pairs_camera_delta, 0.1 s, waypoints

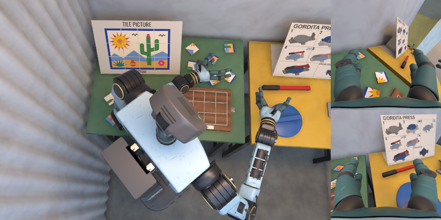R 488 -59 1259, 34 -79 51, 94 34 -10, 112, tips 19 -66 131, 19 66 131, -19 66 131, -19 -66 131. L 264 -217 1339, 87 -45 21, 48 65 -60, 112, tips 19 66 131, 19 -66 131, -19 -66 131, -19 66 131. Base. Camera 1368, 0 -29 -96

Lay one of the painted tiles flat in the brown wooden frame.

R: position x=+0 y=+1 z=+0 rotation rx=+0.3 ry=+0.3 rz=-0.1 thumb thumb_x=+0 thumb_y=+0 thumb_z=+0 index index_x=+0 index_y=+0 index_z=+0 middle middle_x=+0 middle_y=+0 middle_z=+0 ring ring_x=+0 ring_y=+0 ring_z=+0 | L: position x=+0 y=+1 z=+0 rotation rx=+0.1 ry=+0.1 rz=+0.0 | base forward=+3 left=+1 turn_left=-0.9
